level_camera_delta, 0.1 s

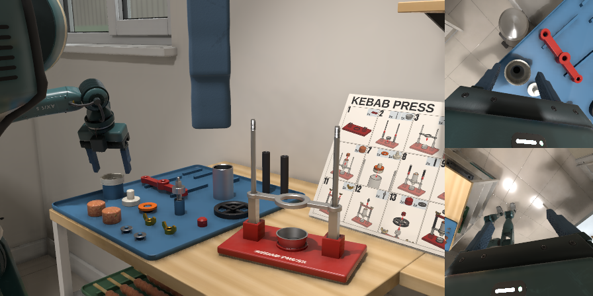R -9 42 327, 0 100 0, 3 0 -100, 110. L -288 342 1215, 6 94 34, 98 0 -19, 74. Base. Camera 425, -1 24 97, 100 2 0

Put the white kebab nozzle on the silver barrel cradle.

L500513500500499500500 B500500500
